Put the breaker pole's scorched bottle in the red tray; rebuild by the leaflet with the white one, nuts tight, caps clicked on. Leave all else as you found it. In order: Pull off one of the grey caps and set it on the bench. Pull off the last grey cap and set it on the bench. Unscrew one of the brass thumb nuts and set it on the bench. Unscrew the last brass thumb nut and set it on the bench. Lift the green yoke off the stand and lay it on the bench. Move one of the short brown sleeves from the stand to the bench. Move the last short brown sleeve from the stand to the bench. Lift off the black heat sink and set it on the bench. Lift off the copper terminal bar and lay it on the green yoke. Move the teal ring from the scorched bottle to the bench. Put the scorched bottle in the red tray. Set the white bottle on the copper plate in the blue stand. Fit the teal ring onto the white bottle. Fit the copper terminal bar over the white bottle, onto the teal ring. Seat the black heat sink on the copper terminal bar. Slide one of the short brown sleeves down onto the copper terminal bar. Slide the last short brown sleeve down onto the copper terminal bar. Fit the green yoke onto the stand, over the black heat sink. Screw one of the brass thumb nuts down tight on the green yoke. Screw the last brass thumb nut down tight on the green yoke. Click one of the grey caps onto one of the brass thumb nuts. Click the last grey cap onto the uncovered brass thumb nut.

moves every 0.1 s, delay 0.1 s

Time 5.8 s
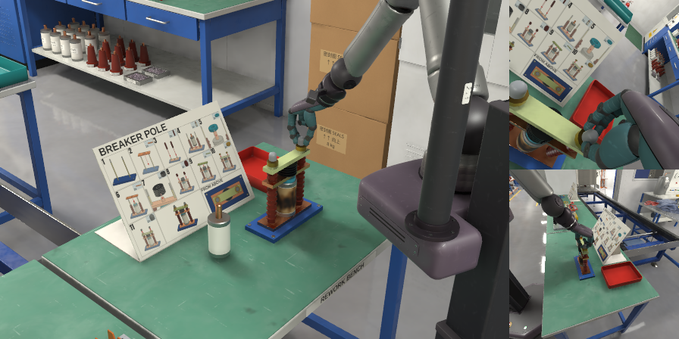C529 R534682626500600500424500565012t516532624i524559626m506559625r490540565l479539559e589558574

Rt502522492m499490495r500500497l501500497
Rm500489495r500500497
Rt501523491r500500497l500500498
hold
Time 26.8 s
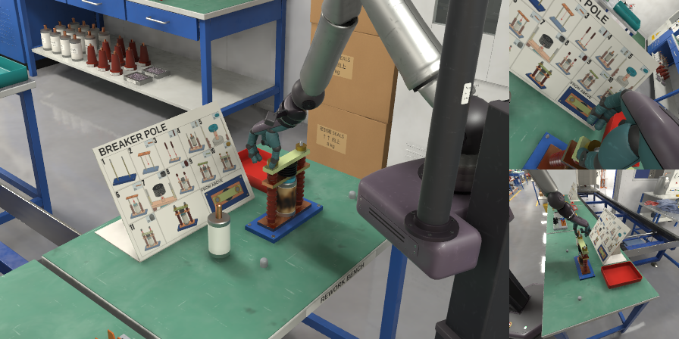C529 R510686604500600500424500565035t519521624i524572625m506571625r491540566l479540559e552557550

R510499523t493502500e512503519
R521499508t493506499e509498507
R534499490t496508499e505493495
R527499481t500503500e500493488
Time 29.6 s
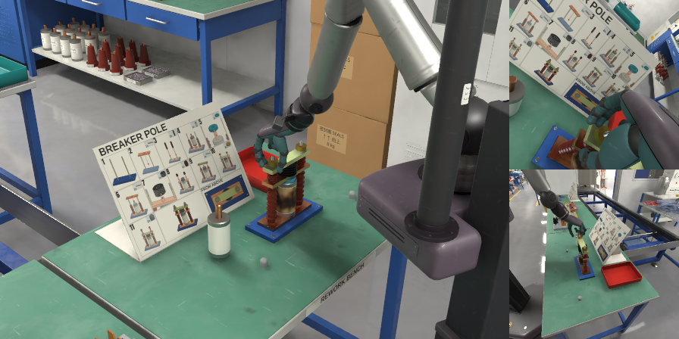C529 R513686596500600500424500565036t515522624i524571625m506574626r491540566l479540559e551555545

R501499520m500499500e508503517
R516499513m500501500e509500511
R520498515e512500514
R515499522e514502519
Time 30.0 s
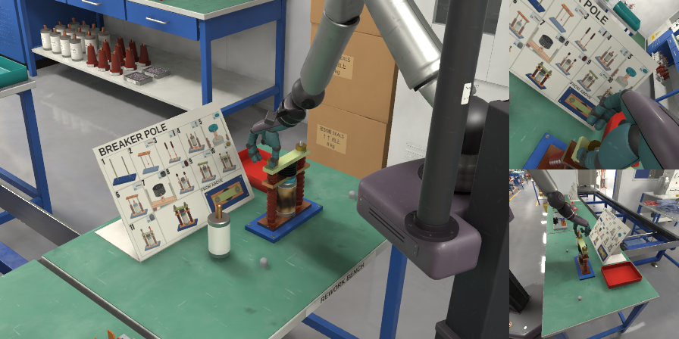C529 R510686603500600500424500565035t519522625i524572625m506571625r491540566l479540559e553556551

R510498523t494502499e514503519
R521499508t494506499e510498507
R534499490t496508499e506492494
R527499481t499503500e499492488
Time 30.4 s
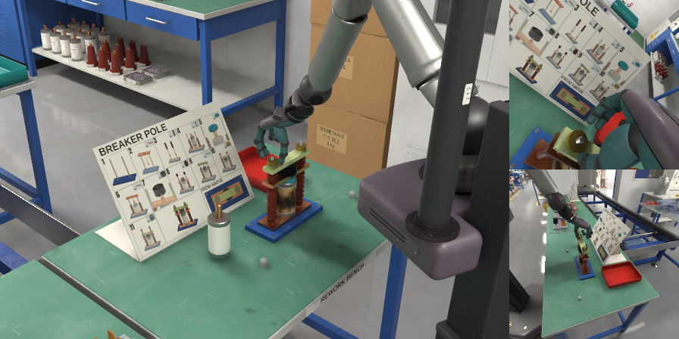C529 R515686610500600500424500565037t514520624i524572625m506572625r491540566l479540559e558557557

R506498484t501500500e494497489
R486499490t502499500e491501492
R477500492e490503493
R481500492i501498500e492503495
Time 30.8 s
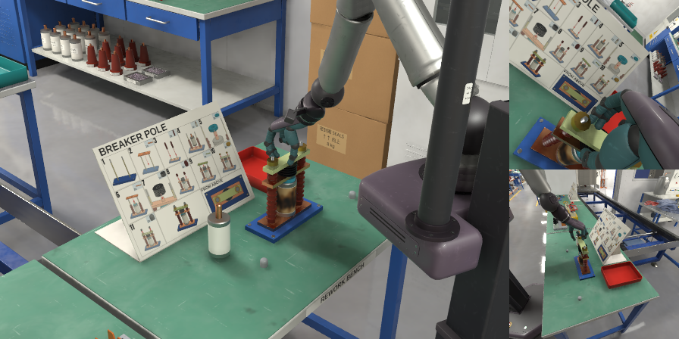C529 R520685605500600500424500565035t514522624i523573625m506572625r491540566l479540559e557555553

Re495502497
R497499498
hold
hold
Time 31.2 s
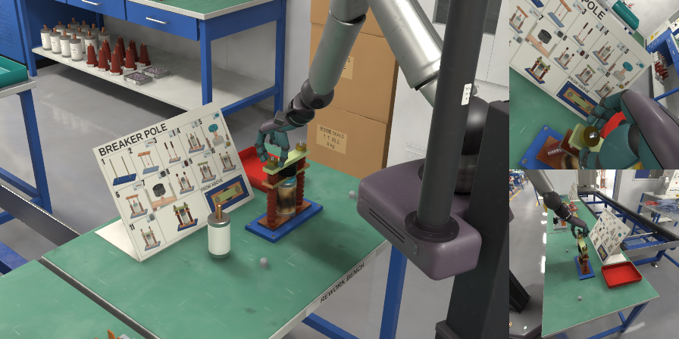C529 R514686603500600500424500565035t515522624i524571625m506572625r491540566l479540559e555556551

hold
R500499507
R499499514
R498499521
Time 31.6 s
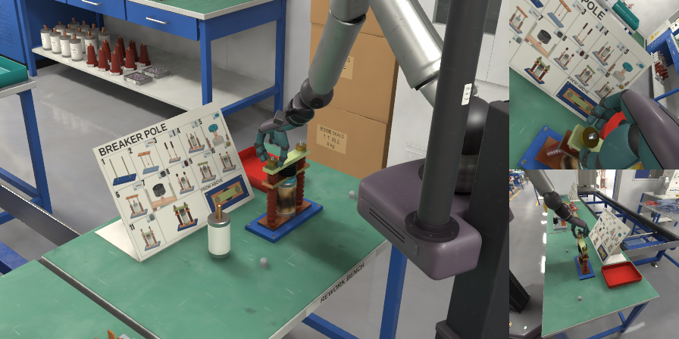C529 R514685604500600500424500565035t515522624i524571625m506572625r491540566l479540559e555556552

R501499521
R518499506
R534499490t500505500
R527499482
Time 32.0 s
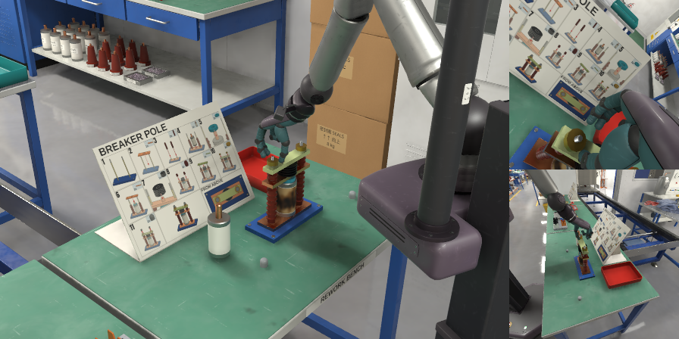C529 R516686609500600500424500565036t515521624i524571625m506572625r491540566l479540559e558557557

R506498483t500501500
R484499481
R476500474t500499500
R479500467
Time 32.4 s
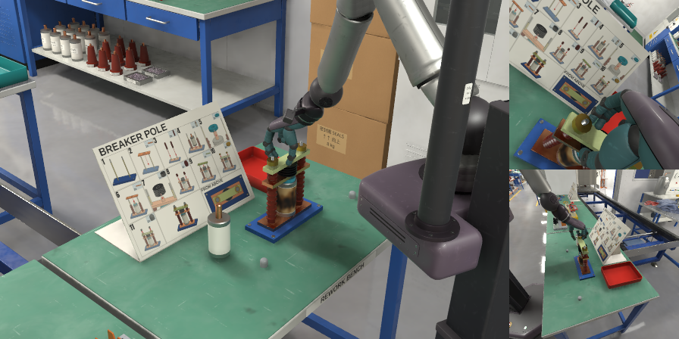C529 R518685604500600500424500565036t515523624i523575626m506572625r491540566l479540559e557555553

R488499470
R483500493
R476500519m500493499e499509516
R484500527m500495499e504508522
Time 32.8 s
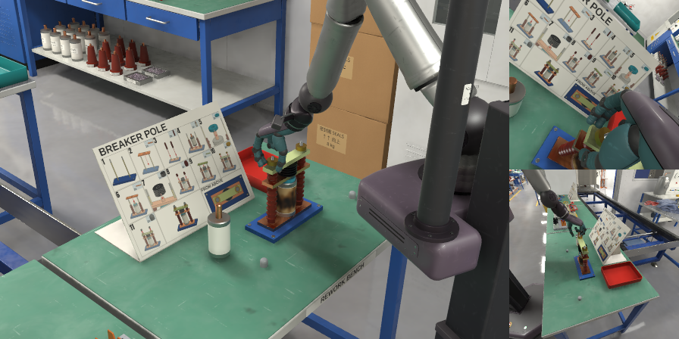C529 R512685597500600500424500565036t515522624i524571625m506573625r491540566l479540559e552554546

R501499520m500499500e508503517
R516499513m500501500e511500513
R520498515t498501500e514500514
R514499521t495501500e515503519
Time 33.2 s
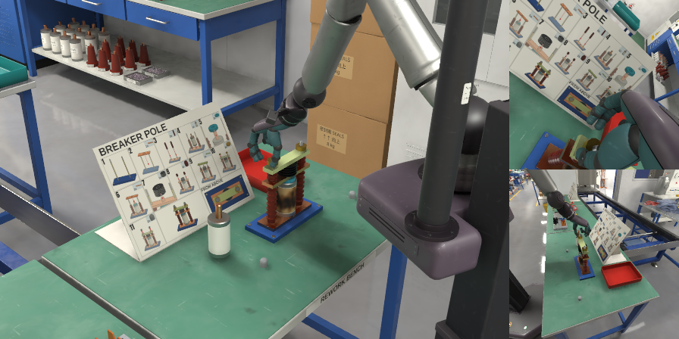C529 R511685604500600500424500565036t520520625i524571625m506571625r491540566l479540559e554556552

R510499523t493503499e515503519
R521499508t493507499e510498507
R534498490t496508499e506492494
R527498481t500503500e500492488
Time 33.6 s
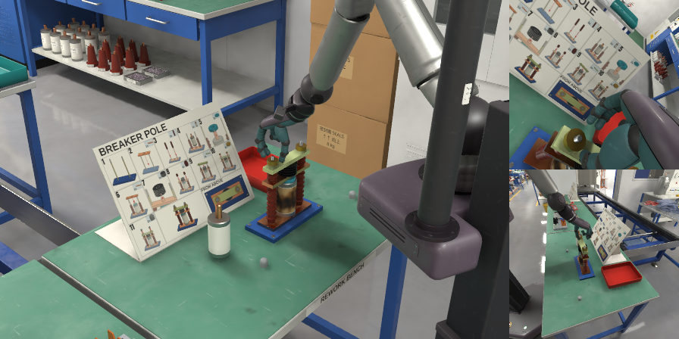C529 R516686610500600500424500565035t513522624i524571625m506572625r491540566l479540559e559557557

R506498482t502499500e494496488
R485499481t503498500e486500485
R476500474e481501479
R480500467e481499475
